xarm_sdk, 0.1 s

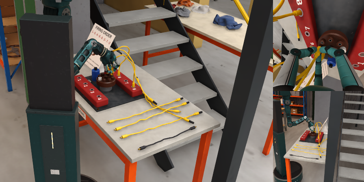R 396 -248 1014, 37 -22 -90, 8 98 -21, 10, tips 0 -14 150, 11 6 151, -12 7 151. Base. Camera -1489 -390 1952, 87 -1 -50, 2 -100 6
arm.set_servo_cartesian([396.3, -247.9, 1013.9, -167.0, 22.4, -179.4])
arm.set_gripper_position(58)
arm.move_thumb(0.0, -13.8, 150.3)
arm.move_index(10.7, 6.2, 150.7)
arm.move_middle(-12.1, 7.0, 150.8)
base.move(0.0, 0.0, 0.0)

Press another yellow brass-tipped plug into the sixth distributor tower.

arm.set_servo_cartesian([399.6, -247.7, 1009.9, -165.8, 22.6, -177.0])
arm.set_gripper_position(67)
arm.move_thumb(-1.0, 7.2, 137.3)
arm.move_index(-12.3, -6.8, 133.7)
arm.move_middle(13.9, -13.0, 128.8)
